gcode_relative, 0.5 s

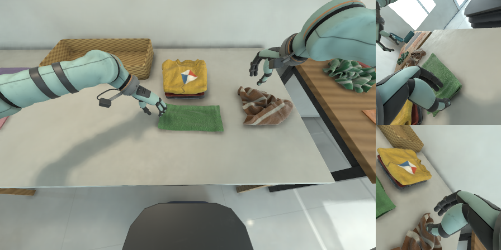R 552 -219 173, 0 0 -100, 98 19 0, 29, tips 13 19 104, 18 61 105, 3 60 105. L 494 121 61, 0 0 -100, 6 100 0, 27, tips 13 -19 104, 17 -59 106, 3 -59 105. Base. Head 0 45. Camera 201 0 466, 51 0 -86, 0 -100 0

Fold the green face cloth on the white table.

T1 G91 G1 X0.0 Y0.0 Z0.0 A0.0 B0.0 C0.0 S29.6
T2 G91 G1 X18.2 Y-16.0 Z-27.3 A0.0 B-0.2 C1.6 S27.8
T2 M100 (index) 0.0 -1.1 0.2
